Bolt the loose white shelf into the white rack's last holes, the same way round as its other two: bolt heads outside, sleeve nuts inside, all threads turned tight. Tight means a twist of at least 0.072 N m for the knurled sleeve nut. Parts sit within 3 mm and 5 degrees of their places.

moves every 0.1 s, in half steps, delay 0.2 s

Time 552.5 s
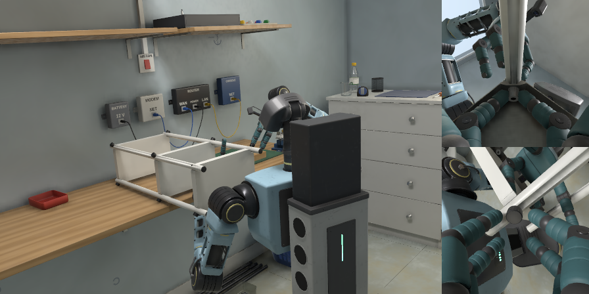C513 R528585627454575453468535588026t518479631i519521631m481521631r481479631e612591665 L514591624572432514445432451112t519592615i519408615m481486631r481510631e475676557

R483498514583386576500e466532512
R482496512583386576500e465534511
R481492508583386576500e464532509
R480494504580392572500e465532508
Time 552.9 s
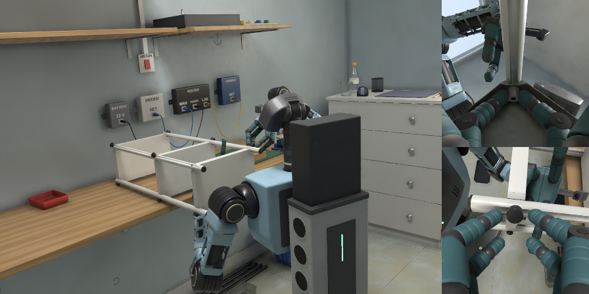C513 R525586630450576458419476554026t518479631i519521631m481521631r481479631e607596667 L514591624572432513445432451112t519592615i519408615m481486631r481510631e475676557

R484494500560420554500
hold
hold
hold
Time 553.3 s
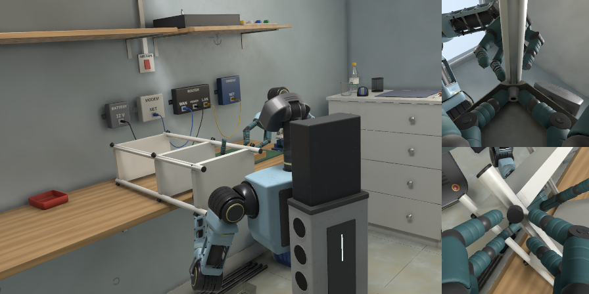C513 R523585630445574460420440499026t518479631i519521631m481521631r481479631e603600668 L514591624572432513445432451112t519592615i519408615m481486631r481510631e475676557

R500500497501498502500
hold
hold
Rt500505500i500495500m500495500r500506500
hold
